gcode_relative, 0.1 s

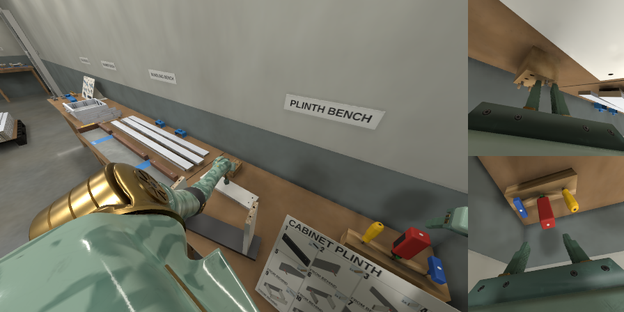R 629 -107 311, 52 13 -85, -25 97 0, 66. L 497 669 63, 52 52 -67, -70 71 0, 20. Base. Head 52 37. Camera 84 69 694, 49 63 -60, 79 -61 0

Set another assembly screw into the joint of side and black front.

T2 G91 G1 X0.0 Y0.0 Z0.0 A0.0 B0.0 C0.0 S0.0
